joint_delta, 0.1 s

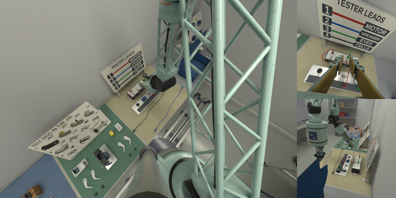R joints -54 48 143 -22 -49 -23, 338 595 236, 10 63 -77, 98 6 18, 28. Torso joints 334. Base. Head 42 66. Camera 25 250 940, 30 27 -91, 67 -74 0

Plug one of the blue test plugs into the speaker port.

R516509507555475360500 B500500500 E499499
